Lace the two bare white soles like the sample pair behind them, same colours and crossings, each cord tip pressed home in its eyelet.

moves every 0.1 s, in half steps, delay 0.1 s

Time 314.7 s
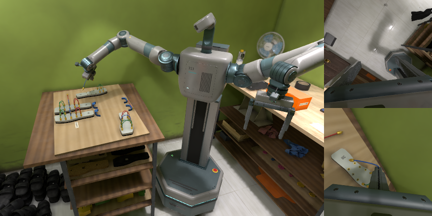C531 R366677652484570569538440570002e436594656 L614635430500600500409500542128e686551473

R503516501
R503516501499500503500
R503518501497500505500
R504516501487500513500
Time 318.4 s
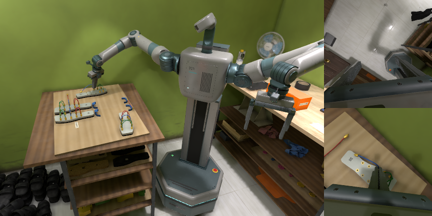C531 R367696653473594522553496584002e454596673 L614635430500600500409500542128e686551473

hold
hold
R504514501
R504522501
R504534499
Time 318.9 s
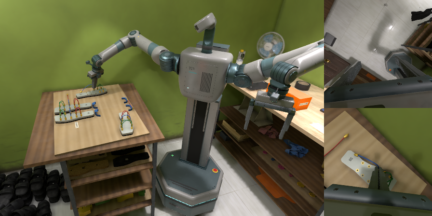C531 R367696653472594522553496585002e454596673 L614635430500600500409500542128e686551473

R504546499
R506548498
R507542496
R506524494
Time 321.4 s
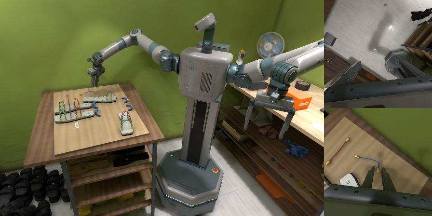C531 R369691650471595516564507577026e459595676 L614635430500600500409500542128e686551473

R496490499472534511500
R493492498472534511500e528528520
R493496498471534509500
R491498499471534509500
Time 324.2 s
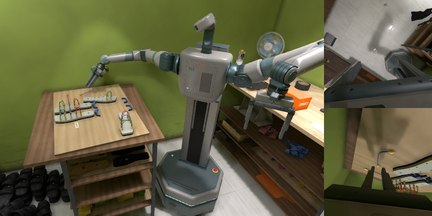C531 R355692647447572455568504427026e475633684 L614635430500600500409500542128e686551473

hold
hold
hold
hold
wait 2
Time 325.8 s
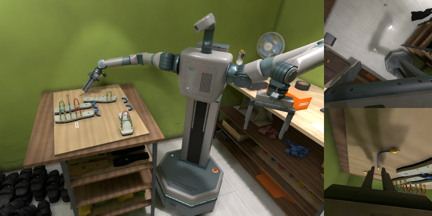C531 R348702641447571453566500425026e466639678 L614635430500600500409500542128e686551473

R488514489
hold
hold
hold
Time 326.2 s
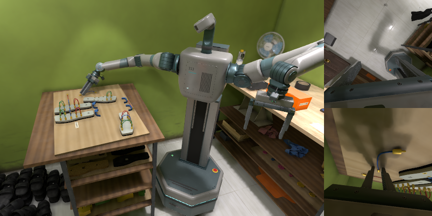C531 R345705639447571453566500425026e464641677 L614635430500600500409500542128e686551473

R502498499500500500474
hold
hold
hold
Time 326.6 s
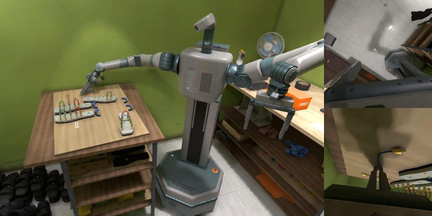C531 R345705639447571453566500425003e464640677 L614635430500600500409500542128e686551473

hold
hold
R503474501502500499500
R503448501505500496500
R502422499513500487500
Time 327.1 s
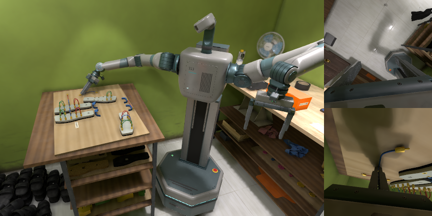C531 R345703639447571454566500425003e464637677 L614635430500600500409500542128e686551473

R504412499518498477500
R505408496522494472500
R505412496524486469500
R503424497520478470500
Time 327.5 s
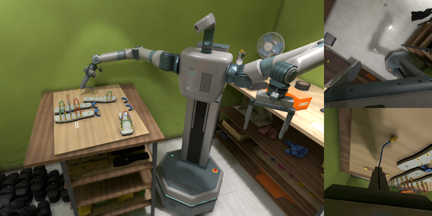C531 R346689639458582461567500426003e456619676 L614635430500600500409500542128e686551473

R504434499514470472500
R504444499511464475500
R504448499512462477500
R506450498514462477500
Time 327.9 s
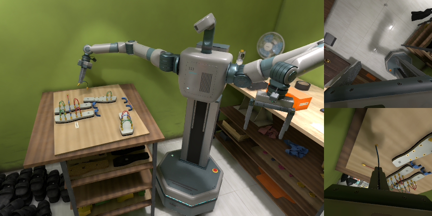C531 R346678638480591464580494440003e443611666 L614635430500600500409500542128e686551473

R507450496514462479500
R511450494517462480500
R513450494517462480500
R516452491519462481500
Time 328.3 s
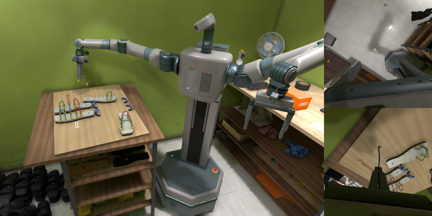C531 R347669638500595469590487459003e431607652 L614635430500600500409500542128e686551473

R520456489522464482500
R525460486522464484500
R529462484523464486500
R534470483524462488500
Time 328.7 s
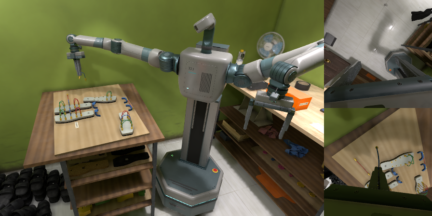C531 R350662635515597483596481478003e424604641 L614635430500600500409500542128e686551473

R539476479525462488500
R543484478527464491500
R545490475525464494500
R547494476526464496500e515470520
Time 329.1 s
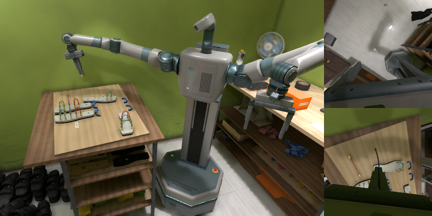C531 R356658631523597503597477497003e425603643 L614635430500600500409500542128e686551473

R548496474524462496500e516458518
R550496473520460496500e518450515
R553496470515460495500e517452513
R555498470511458494500e518448511
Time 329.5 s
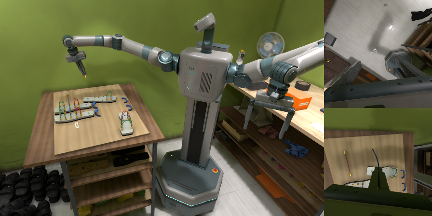C531 R364658627521595523595475516003e428595646 L614635430500600500409500542128e686551473

R555498470508458493500e519442507 L503498501
R558498471508456491500e516436499
R557496469508456491500e513444496
R559496468508456491500
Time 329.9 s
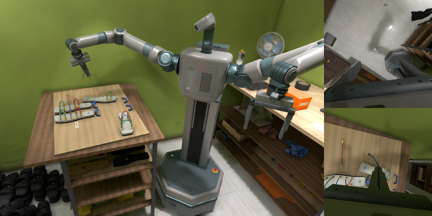C531 R373658621517592534587469539003e431584647 L614634430500600500409500542128e686551473

R557496469508456493500
R558498471509458495500e512464498
R560498470509460495500e511462494
R564498469507468496500e511466494
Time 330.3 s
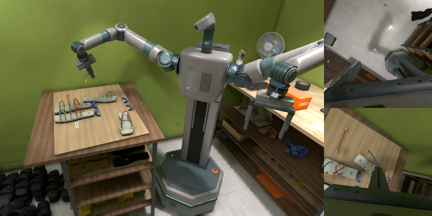C531 R383658616510589543572463559003e434577647 L614634430500600500409500542128e686551473

R562498470503478497500
R544498480502488499500
R524496490
hold
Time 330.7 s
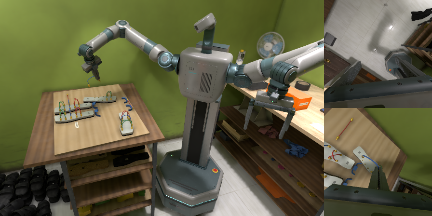C531 R392658611505588547564461567003e435575647 L614635430500600500409500542128e686551473

R503498501
hold
hold
hold
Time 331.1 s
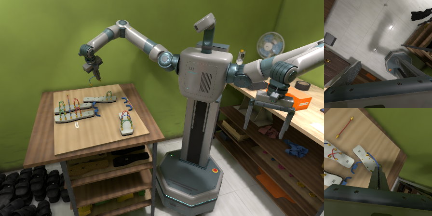C531 R392658611505588547563461567003e435575647 L614634430500600500409500542128e686551473

hold
hold
hold
hold
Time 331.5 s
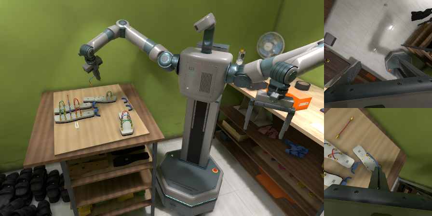C531 R392658611505588547563461567003e435575647 L614634430500600500409500542128e686551473

hold
hold
hold
hold
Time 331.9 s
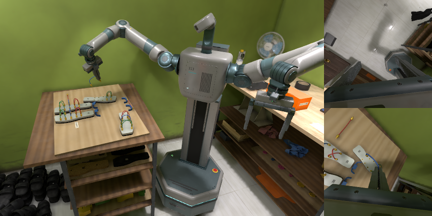C531 R392658611505588547563461567003e435575647 L614635430500600500409500542128e686551473

hold
hold
hold
hold
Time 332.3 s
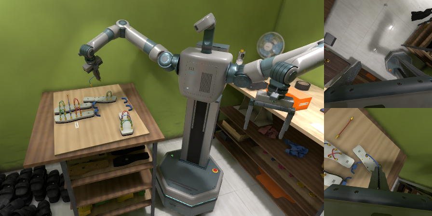C531 R392658611505588547563461567003e435575647 L614635430500600500409500542128e686551473

R503526501
R503552501501500504500
R504566501504500518500
R506560500506500532500
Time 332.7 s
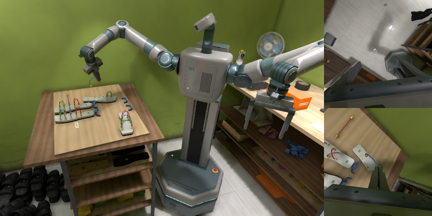C531 R392663611504588548564461566003e434576646 L614635430500600500409500542128e686551473

R508554499507500540500
R510550499505500542500
R510552499506500544500
R508554499508498544500
